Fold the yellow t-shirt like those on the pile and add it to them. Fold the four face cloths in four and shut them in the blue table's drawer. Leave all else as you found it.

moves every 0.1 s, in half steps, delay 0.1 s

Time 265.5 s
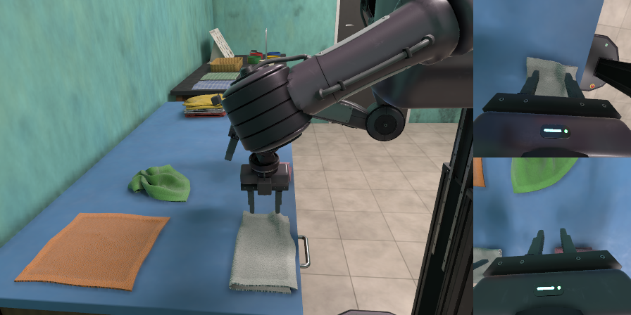C524 R490606495465594501506501600032e594574471 L513621440501598517600500494052e510530358

L503528505
L503528505
L502518503
L501502502
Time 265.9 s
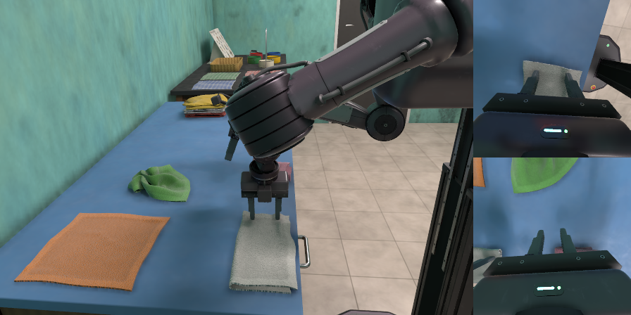C524 R490607495465594501506501600032e594574471 L513627441501599517600500494052e511533359

hold
L502498499
L502504499
L502506499
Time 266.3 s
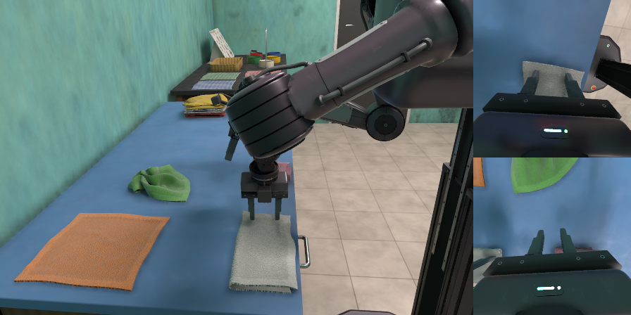C524 R490606495465594501506501600032e594574471 L513627441501598517600500494052e511533360

L502506499
L502506499
hold
hold
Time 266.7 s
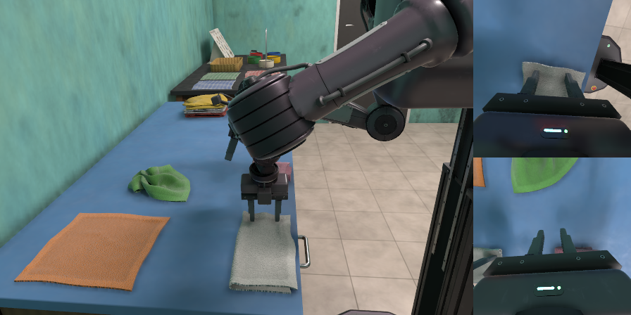C524 R490606495465594501506501600032e594574471 L513628441501598517600500494052e511533360

L502502499500500500490
L502504499500500500490
L502504499500500500490
L502504499
L503506496500500500503
hold
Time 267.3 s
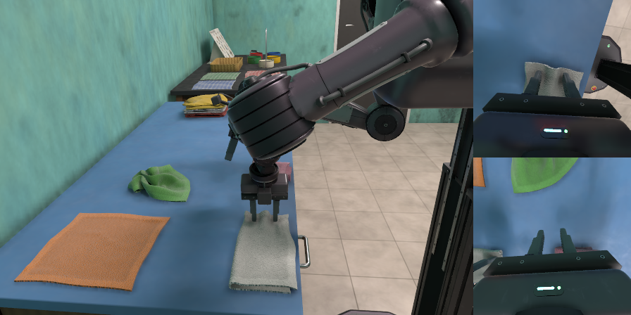C524 R490606495465594501506501600032e594574471 L513628442501598517600500494044e511533360

L503506496500500500490
L501506497500500500490
L503506496500500500490
hold
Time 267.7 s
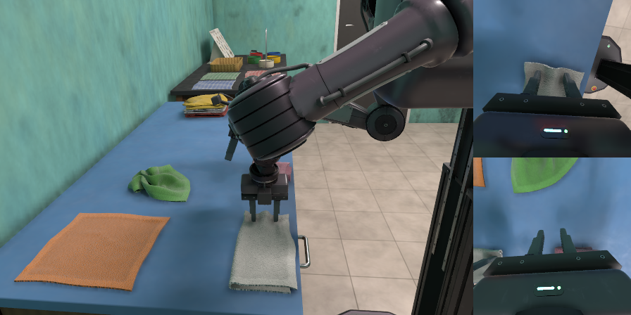C524 R490606495465594501506501600032e594574471 L513628442501598518600500494036e512533360

L503506498498500501495
hold
hold
L501506497
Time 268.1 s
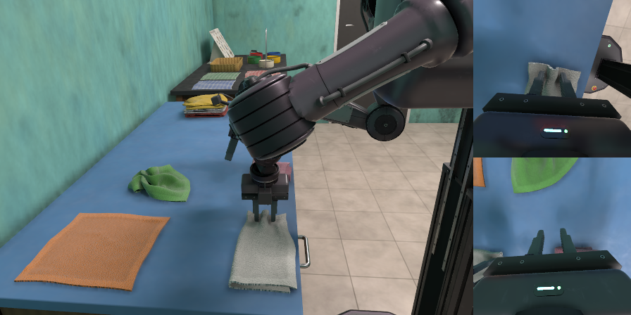C524 R490606495465594501506501600032e594574471 L513628442500599517600501494031e511533360

L501506497500500500493
hold
L503504496500500500492
hold
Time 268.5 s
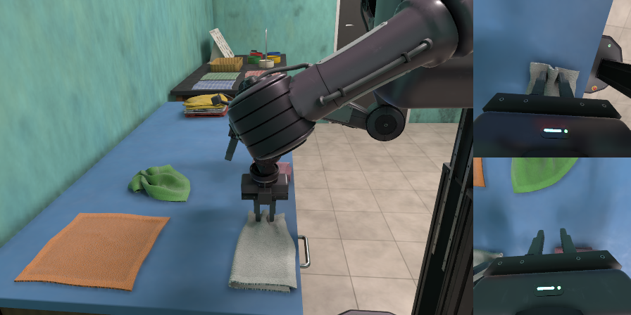C524 R490606495465594501506501600032e594574471 L513628442500598517600501494018e511533360

L501506497500500500493
hold
L503506498500500500493
L503506498500500500493
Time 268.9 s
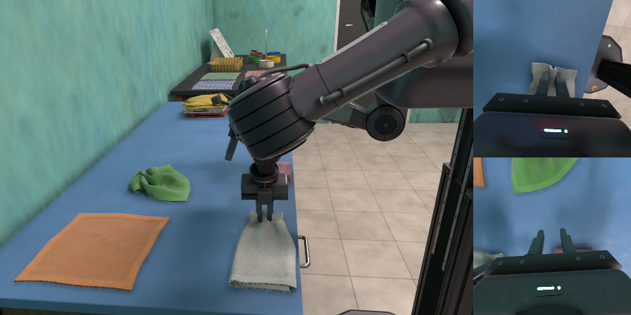C524 R490606495465594501506501600032e594574471 L513628442500598517600501494011e511533360

L503506496500500500495
L503506498500500500495
L503506498500500500495
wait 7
L501494493502500499500
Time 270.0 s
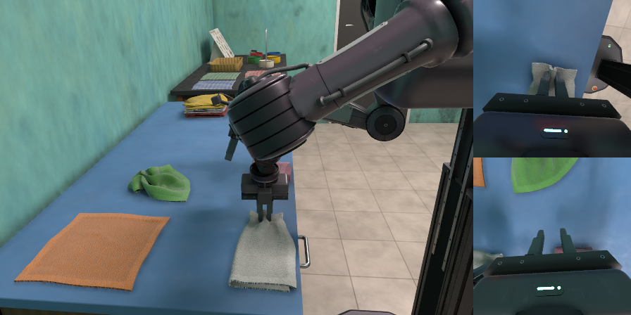C524 R490606495465594501506501600032e594574471 L513628442500598518600501494010e511533360

L501490486504500500500
L500488479506500499500
L499482478508500498500
L499476478509500500500
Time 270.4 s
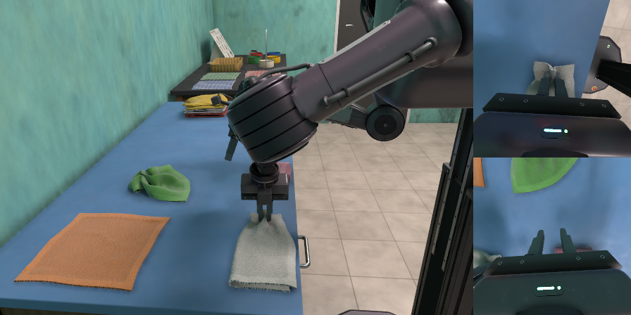C524 R490607495465594501506501600032e594574471 L513626438501598521600500494009e512532353

L500472475509500500500
L497472474509500500500
L497472474509500500500
L499470473511500499500
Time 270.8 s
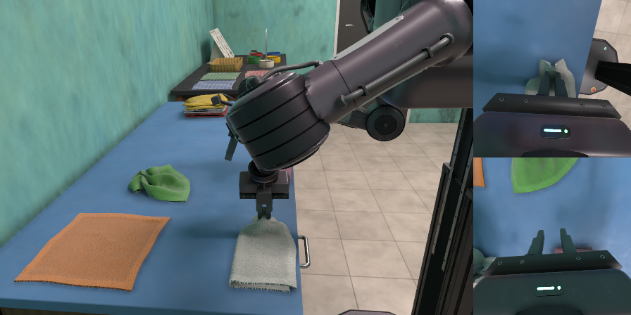C524 R490606495465594501506501600032e594574471 L512620433501596527600500494009e513529342

L498468471511500499500
L499468469512500500500
L499470469513500499500
L499470469512500498500
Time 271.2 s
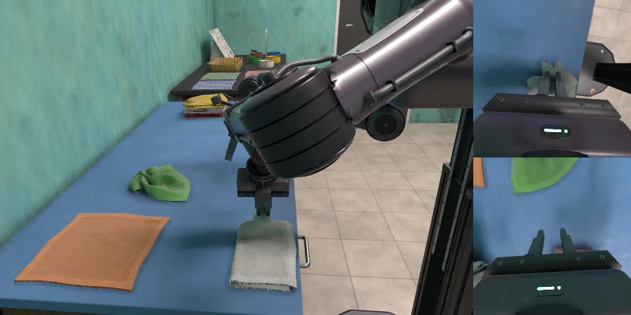C524 R490606495465594501506501600032e594574471 L512613427502593536600501494009e518525329

L499472469512500498500
L499478469512500500500
L499484469512500500500
L498494467512500498500e530484458
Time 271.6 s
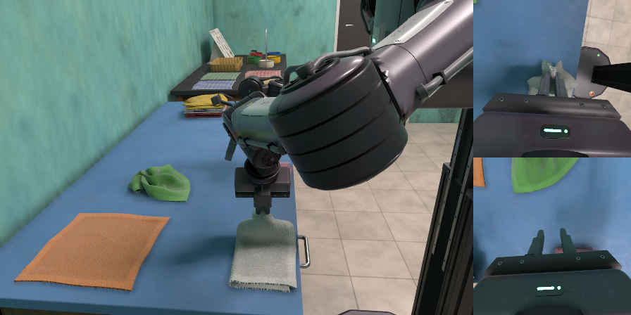C524 R490606494465594501506501600032e594574471 L511608420502590544600501494009e525522318

L498504467512500498500
L497512470513500499500
L499516469513500499500
L499520469512500500500
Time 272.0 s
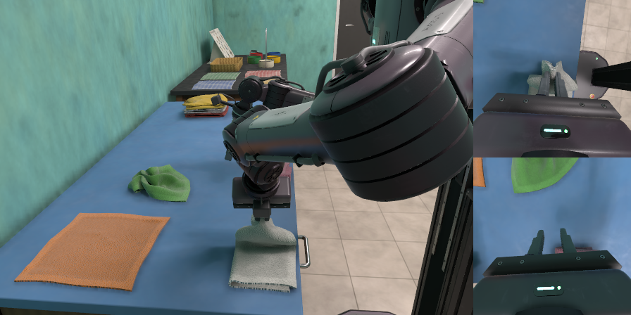C524 R490606494465594502506501600032e594574471 L510609412503585553600500494009e532520310

L499522469511500499500
L497522470511500499500
L498522471511500499500
L499522473511500499500
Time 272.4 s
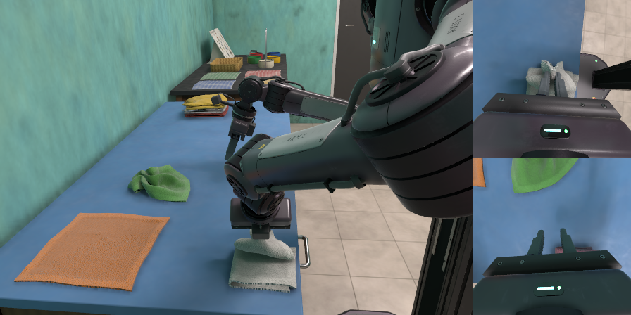C524 R490606494465594502506501600032e594574471 L509614405504580560600499494009e538520306

L500522475510500501500
L498520476510500501500
L498518476509500500500
L499518478508500498500
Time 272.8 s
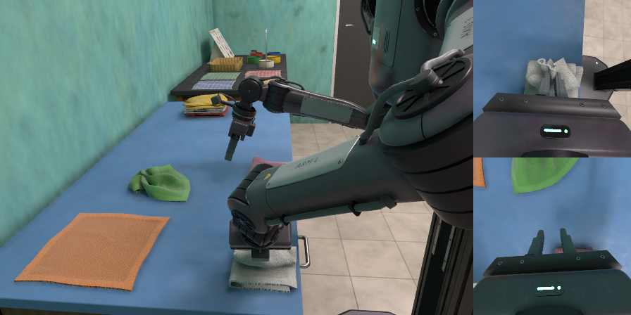C524 R490606494465594502506501600032e594574471 L508619400504575566600500494009e541521304

L501516481506500499500
L500514484506500499500
L500512484504500500500
L501508490503500501500
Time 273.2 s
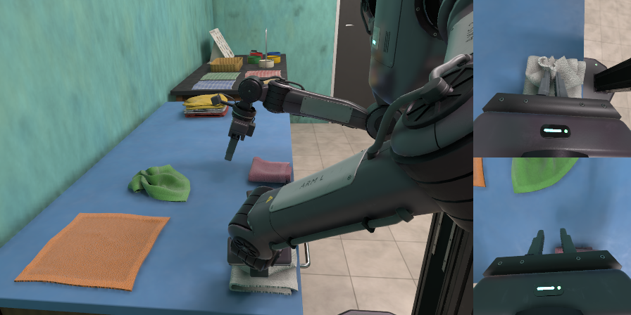C524 R490606494465594502506501600032e594574471 L508622396505571570600499494009e542522304

hold
hold
hold
L502498499504500500500
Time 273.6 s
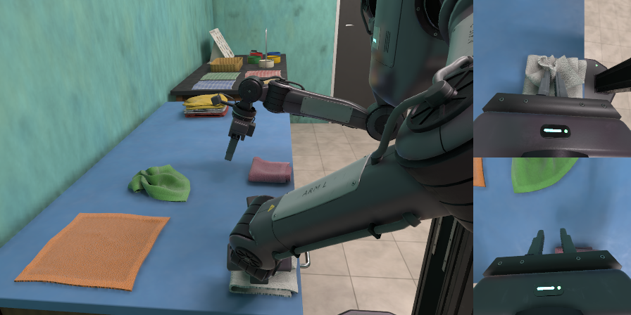C524 R490606494465594502506501600032e594574471 L508623395505570571600500494009e542522304

L502492499512500498500
L501488497517500497500
L503488496521500500500
L502486495525500500500
